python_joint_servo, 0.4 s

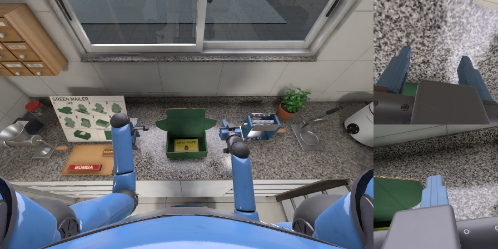R joints 2 -13 119 10 -38 -10, 555 -211 204, 92 7 -37, 7 -100 -2, 0. L joints 9 9 106 1 -110 81, 488 279 122, 8 0 -100, 100 0 8, 70. Torso joints 836. Base. Head -1 56. Camera 102 -1 850, 57 -1 -82, -1 -100 0
right.servo_j([0.041, -0.230, 2.072, 0.177, -0.664, -0.167])
right.gripper.move(0.000)
left.servo_j([0.164, 0.150, 1.847, 0.018, -1.920, 1.418])
left.gripper.move(0.070)
torso.move(0.836)
base.move(0.000, 0.000, 0.000)
head.move(-0.014, 0.969)

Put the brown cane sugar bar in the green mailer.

right.servo_j([0.040, -0.230, 2.072, 0.173, -0.664, -0.164])
left.servo_j([0.433, 0.243, 1.703, 0.017, -1.920, 1.140])
left.gripper.move(0.067)
